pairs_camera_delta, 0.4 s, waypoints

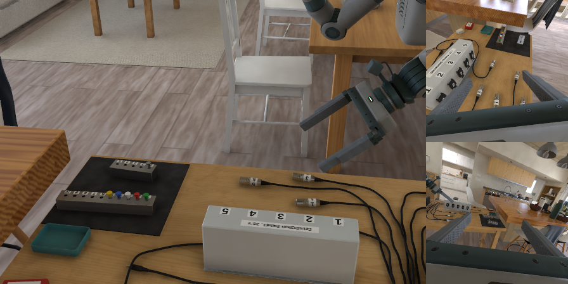R 151 -537 1681, -49 51 -70, -87 -34 36, 128. L 226 5 1139, -79 54 31, -15 -65 75, 128. Camera 761, -3 -86 -50

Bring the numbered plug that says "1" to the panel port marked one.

R: position x=+0 y=+0 z=+0 | L: position x=+18 y=-2 z=+8 rotation rx=-10.3 ry=+10.7 rz=+11.8
